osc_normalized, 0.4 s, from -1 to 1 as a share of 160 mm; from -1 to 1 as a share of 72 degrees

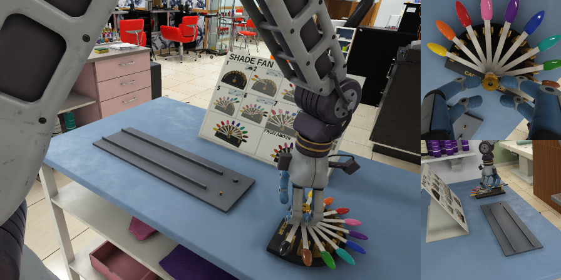R 733 -262 48, 0 0 -100, -88 -48 0, 30, tips 18 -23 131, 18 23 130, -18 23 130, -18 -22 130. Base. Camera 267 -325 437, 76 45 -48, 54 -84 6

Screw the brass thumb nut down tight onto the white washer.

[-0.043, -0.077, -0.002, 0.000, 0.000, 0.701, 0.52, 0.000, 0.000, 0.000, 0.000, 0.000, 0.000, 0.000, 0.000, 0.000, 0.000, 0.000, 0.000, 0.000, 0.000, 0.000]
